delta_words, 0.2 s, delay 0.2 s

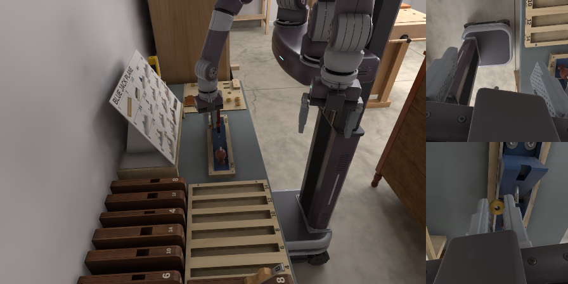R -38 600 872, 0 100 1, 95 0 30, 19. L 249 393 536, 0 100 1, -97 0 24, 94. Base. Camera 716, -3 62 79, 100 5 0

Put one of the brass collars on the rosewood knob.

R right 23 down 9 near 75 tipnear 1 close 4 L right 0 tipaway 0 B500500500
